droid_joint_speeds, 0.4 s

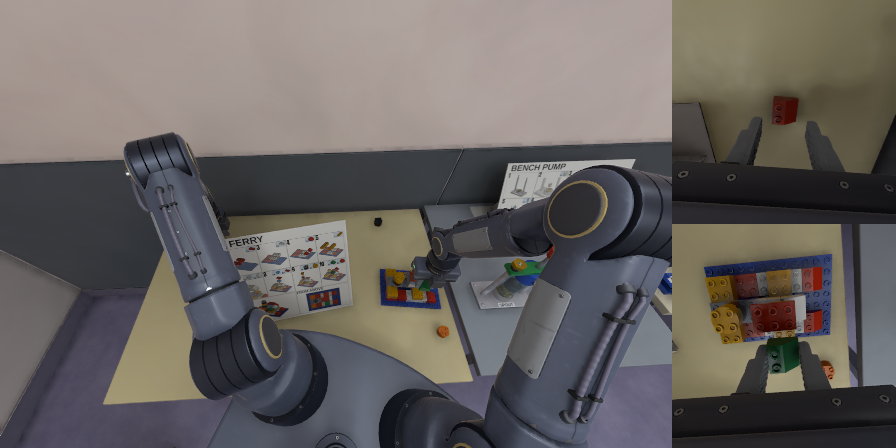R joints -24 48 -14 112 -20 27 15, 416 -108 121, 1 0 -100, 29 -96 0, 31. L joints 38 48 -21 82 6 37 60, 367 577 55, 0 -1 -100, 91 41 -1, 46. Torso joints 583. Base. Camera 42 29 827, 55 21 -81, 35 -94 0

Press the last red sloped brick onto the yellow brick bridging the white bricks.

[0.00, 0.00, 0.00, 0.00, 0.00, 0.00, 0.00, 0.81, 0.04, 0.05, 0.01, -0.04, 0.01, -0.01, -0.03, 0.58, 0.000, 0.000, 0.000, 0.000]
